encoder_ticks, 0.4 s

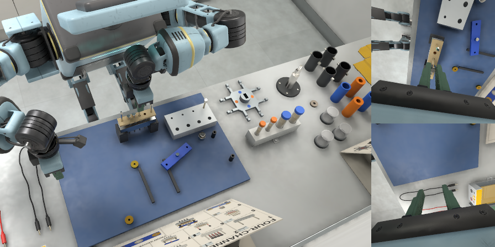R joints 148 58 -95 105 107 -102 -36, 485 -315 181, 0 0 -100, 100 -9 0, 42. L joints 150 12 -90 106 -64 88 -2, 390 -16 173, 0 -1 -100, 100 -9 0, 12. Torso joints 301. Base. Camera 943 -278 1066, -41 34 -85, 50 86 11
3736,2710,972,3246,3262,887,1636,42,3750,2189,1020,3253,1317,3046,2025,12,301,0,0,2048

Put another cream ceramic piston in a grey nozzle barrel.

3736,2710,972,3246,3262,887,1636,42,3721,2191,979,3291,1269,2993,2040,9,301,0,0,2048
